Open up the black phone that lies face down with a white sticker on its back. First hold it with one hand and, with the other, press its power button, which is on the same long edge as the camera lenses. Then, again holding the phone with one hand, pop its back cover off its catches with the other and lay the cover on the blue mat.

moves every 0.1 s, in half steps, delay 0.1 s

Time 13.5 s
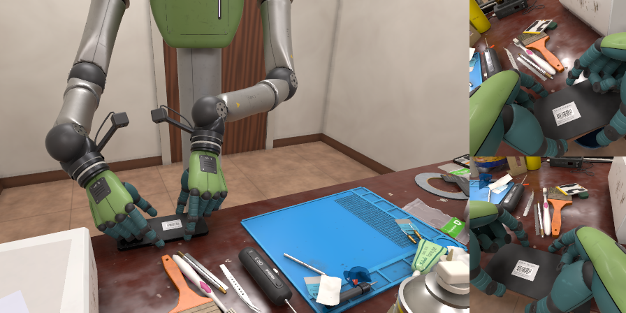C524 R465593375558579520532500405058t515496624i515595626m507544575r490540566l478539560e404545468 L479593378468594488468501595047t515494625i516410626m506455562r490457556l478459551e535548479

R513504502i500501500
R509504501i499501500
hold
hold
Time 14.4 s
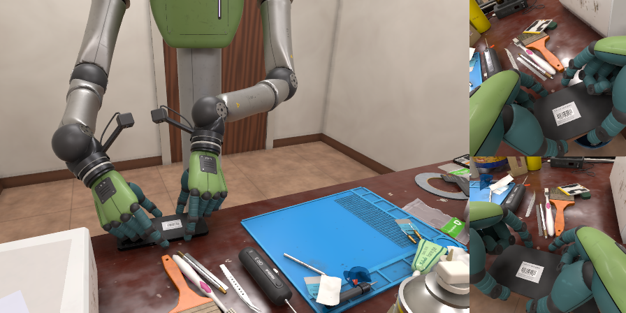C524 R467593375559579519531500405053t515501624i516596625m507544575r490540566l478539560e405545468 L479593378468594488468501595049t515496624i516409626m506455562r490457556l478459551e535548479

Rt500501500i499492500 L509498501505502484500t500502500i500497500
Ri499492500 L513494502509502476500
Rt500502500i499496501 L516492505509502471500t500502500
Rt500509500i500491501m500500499r500500499l501500499 L518492504509502470500t500503500m500501505r500502503l500501501
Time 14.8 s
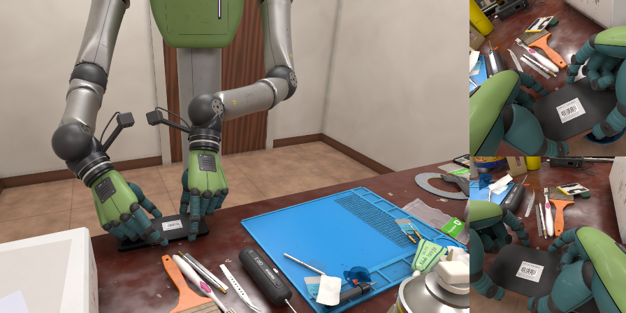C524 R467593375558579519531500405049t515503624i516591625m507544575r490540566l478539560e405545468 L482592379481598493469501595052t515498624i516406626m506455562r490457556l478459551e534546476

Rt500515500i500486501m500500497r500500497l501500497 L518496504509502471500i499500500m500501506r500501503l501502505
Rt500517500i500482500 L511496502509502478500m500500506r500502507l500501504
Rm500500497r500500497 L507498502505502484500m500500506l500501503
Rm500500497r500500497l501500497 L504498501m500500506r500500504l500500502
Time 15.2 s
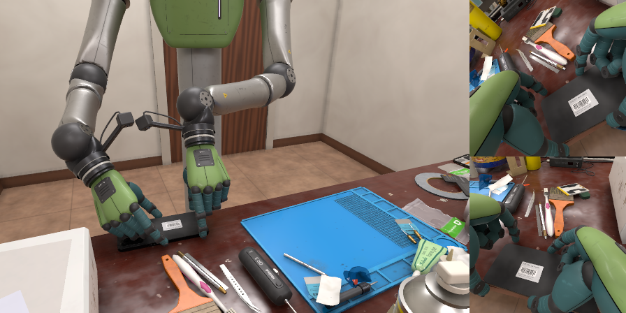C524 R467593375558579519531500405046t516506624i516590625m507544572r490540563l479539557e405545468 L486591380500600499470501595055t515501624i515406626m506456568r490459561l478460555e532543472

Rm500500497 L503500501501500497500r500500502
Rm500500497r500500497 Lr500500502l501500502
Rm500500497r500500497l500500498 Lm500500501
Lt500497500i500502500r500501502l501501503
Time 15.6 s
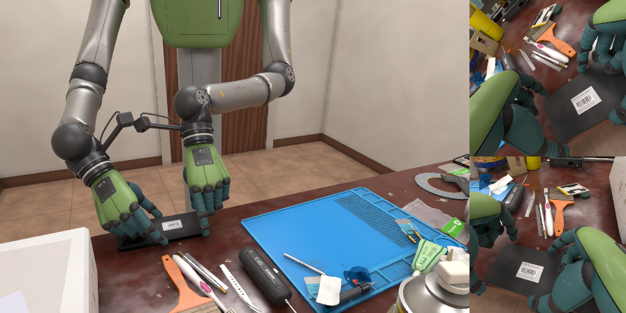C524 R467593375558579519531500405046t516506624i515590625m507544568r490540560l479539554e405545468 L486591380502600499470501596055t515501624i515406626m506456574r490459565l479460557e532543472

Rm500500497r500501498l500501498 L499500498500498500500t500492500i500508500
Lt500488500i500511500
Rm500500497r500501499 L500502500500498500500t500488500i500511500
Lt500494500i500506500
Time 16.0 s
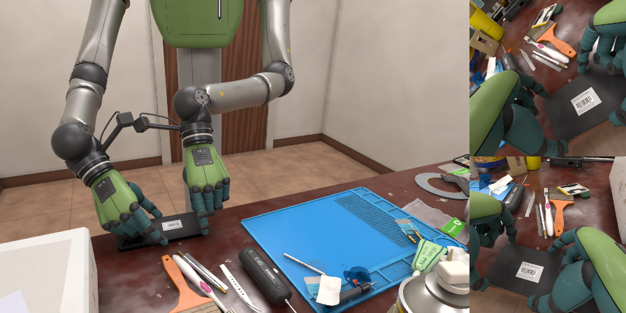C524 R467593375558579519531500405046t516506624i515590625m507544565r491540558l479540552e405545468 L486591380502600499469501595042t515493624i515414626m506456574r490460566l479461560e531543472

Rm500501498r499501499l500501499 L500502500t500492500i500508500m500500499r500499499l500499499
Lt501491499i501509499m500500497r500500497l500500498
Lt501489499i501510499l500500497
Rr500501499l500501499 Lt501491499m500500497r500500497l500500497
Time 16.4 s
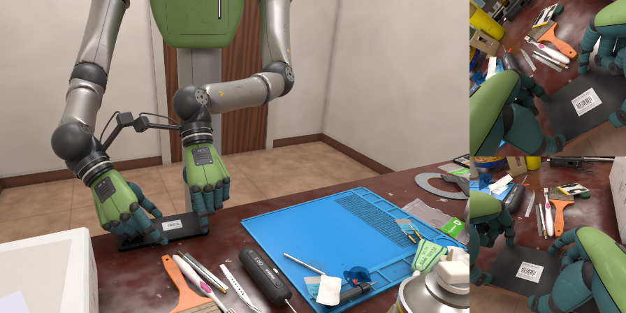C524 R467593375558579519531500405046t516506624i515590625m507545563r490541557l479541552e405545468 L486591380502600499469501595035t515488624i515419626m506456573r490460565l479461559e531543472

Lt501490499i501510499m500500497r500500497
Lt501489499i501511499m500500497l500499498
Lt501488499i501512499m500500497r500499498
Lt501486499i501513499m500500497r500499498l500499498
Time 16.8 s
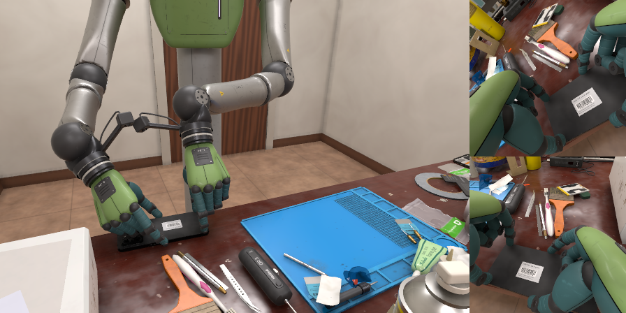C524 R467593375558579519531500405046t516506624i515590625m507545563r490542556l478542551e405545468 L486591380502600500469501595035t515487624i515419625m506456569r490460562l479460555e531543472

Lt501485498i501515498r500499498
hold
Lt501483498i501517498m500499498r500499498l500499498
Lt501482498i502518498
Lt501480497i502519497m500499498r500499498
Rt498515500i501483500r500501500 Lt501479497i502521497
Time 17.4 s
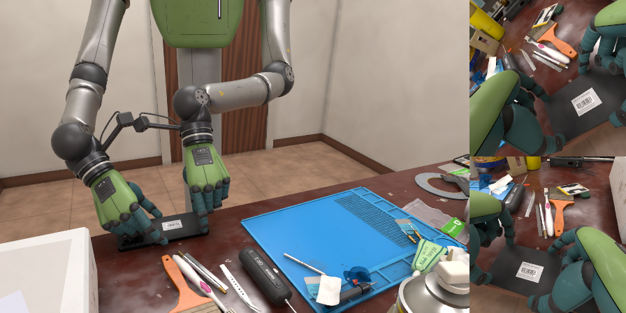C524 R467593375558579519531500405046t516506624i515590625m507545563r490542556l478542551e405545468 L486591380502600500469501595035t515487624i515419626m506455565r490458558l478459552e531543472

Lm500500499r499499498l500500499
L500500500
L500498500501500497500
L500494500
L500492500
L500490500499500498500
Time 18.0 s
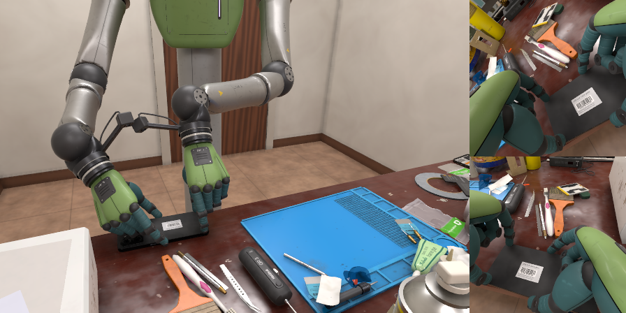C524 R467593375558579519531500405047t515505625i516589625m507545563r490543556l478542551e405545468 L486591380503600500469501595035t515487624i515419626m506455564r490457556l478459551e531543472

L499492498501500497500
L499492498
L499492498
hold
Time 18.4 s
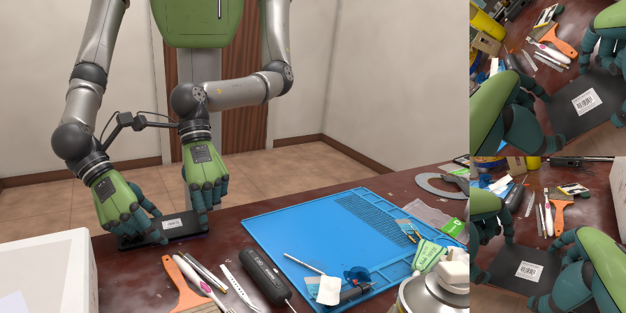C524 R467593375558579519531500405047t515505625i516589625m507545563r490543556l478542551e405545468 L486590380504600500469501595035t515487625i515419626m506455564r490457556l478459551e531542471

R501506502
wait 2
Rt500527497i501473498m500500501l500500501
Rt501541492i502460493
Rt502543491i503458492
Ri503458491
Rm500500499l500500499
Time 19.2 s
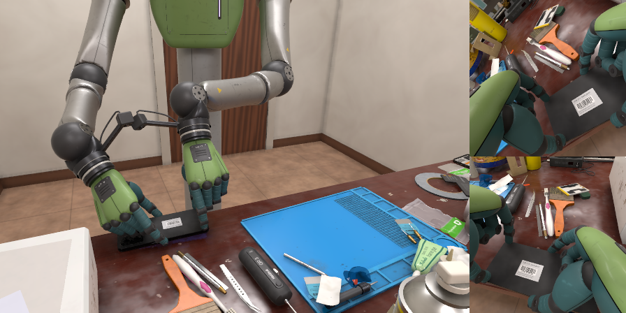C524 R467593375558579519531500405046t515506625i516589625m507545564r490543556l478542552e405545468 L486589380504600500469501595035t515487625i515419626m506455564r490457556l478459551e531542471

Rt501542491i503457491
hold
hold
R500500500500500500500
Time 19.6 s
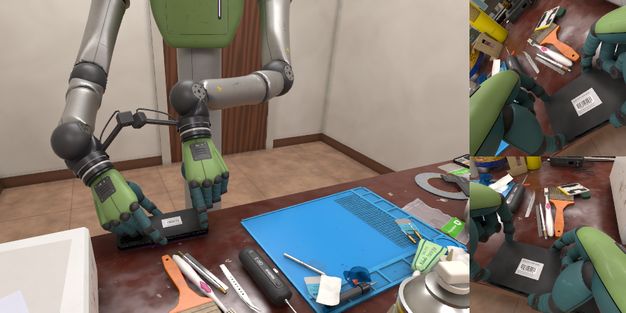C524 R467592375558579520531501405043t516508625i514588625m507545563r490543556l478542551e405545468 L486588380504600500469501595035t514487624i515419626m506455564r490457556l478459551e531542471

hold
hold
hold
R500500500500500500500t499540491 L501504502
hold
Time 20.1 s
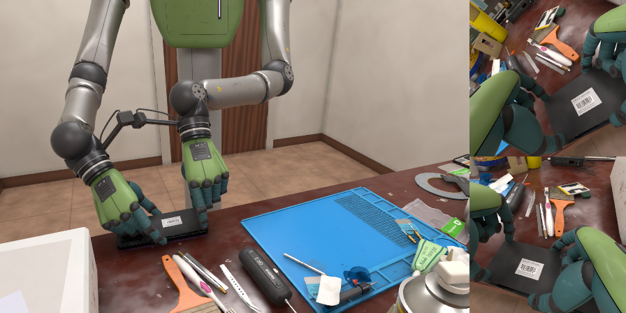C524 R467592375557579520532502405043t516508625i513588625m507545563r490543556l478542550e405545467 L486588380504600500469501595035t515487624i515419626m506455564r490457556l478459551e530542471

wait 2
Rt501538492i506461493
Rt499519498i503481499
Rt500499500i499500500
Ri498501500
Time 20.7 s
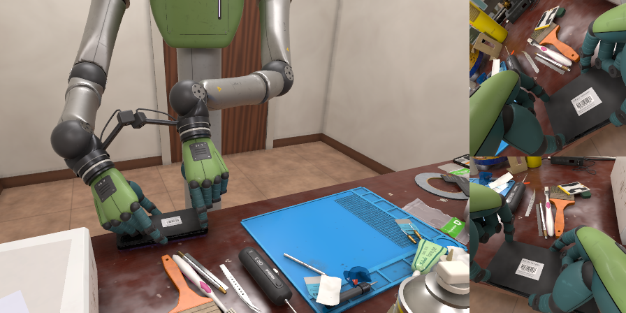C524 R467592375557580521532502405044t515507624i515588625m507545563r490543556l478542550e405545467 L486588380504600500469501595035t515487625i515419626m506455564r490457556l478459551e531542471

Rt500499500i499501500
Rt499500500i500501500
Rt500498500i500502500
Rt500491500i501508500m500499505r500499504l500499501 L500500500499500498500
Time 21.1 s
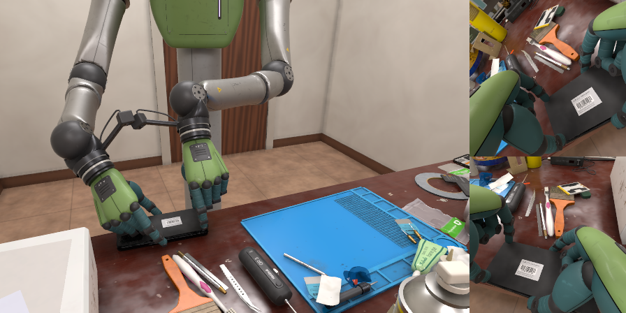C524 R467592375557579520532502405048t515504624i513591625m507545563r490543556l478542551e405545467 L486589380504600501469501595035t515487625i515419626m506455564r490457556l478459551e531542471

Rt499488500i501511500m500498507l501498505
Rt500492500i502509500m500498508r500497504l501499504
Rt500499500i501501500m500500506r500499505l501499506
Ri500496501m500501504r500499505
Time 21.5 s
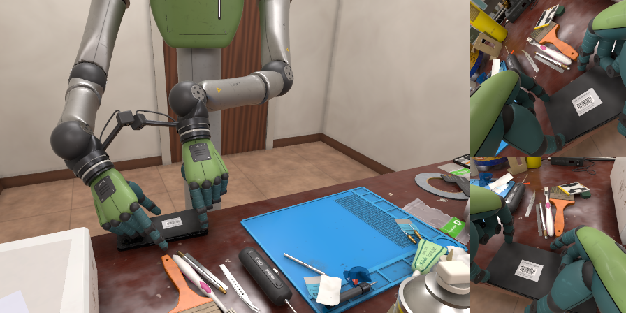C524 R467592375557579520532502405064t515493624i515602625m507543570r490541560l478540555e405545467 L486589380505600500469501595035t515487625i515419626m506455564r490457556l478459551e530542471

Rt500502500i500496500m500501503l500499504
Ri500498500
Rr500500502
R498492501499500498500r500500501 L503500501
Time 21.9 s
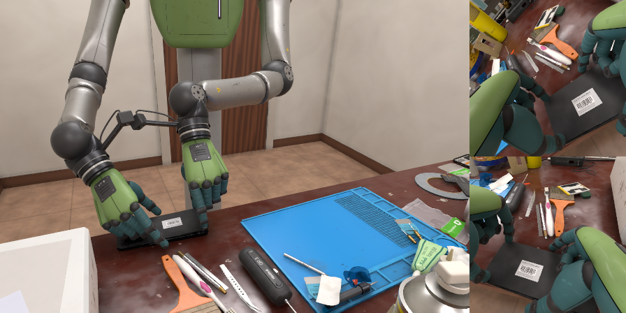C524 R467592375557579520532501405059t515496625i515597625m507544574r490540565l478539559e405545467 L486589380505600500469501595035t515487625i515419626m506455564r490457556l478459551e530542471

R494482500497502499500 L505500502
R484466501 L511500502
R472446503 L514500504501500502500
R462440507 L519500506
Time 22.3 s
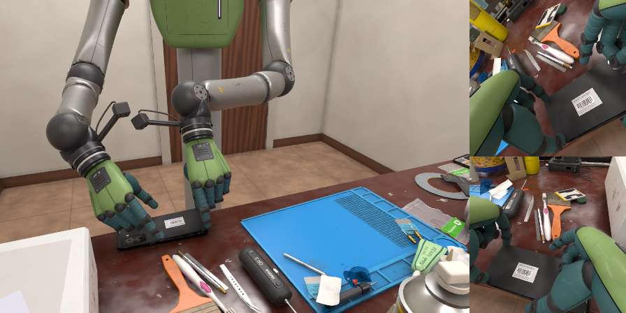C524 R464587375558579519531500405059t515496625i515597625m507544574r490540566l478539559e403545469 L488589381505600500469501595035t515487625i515419626m506455564r490457556l478459551e531543471

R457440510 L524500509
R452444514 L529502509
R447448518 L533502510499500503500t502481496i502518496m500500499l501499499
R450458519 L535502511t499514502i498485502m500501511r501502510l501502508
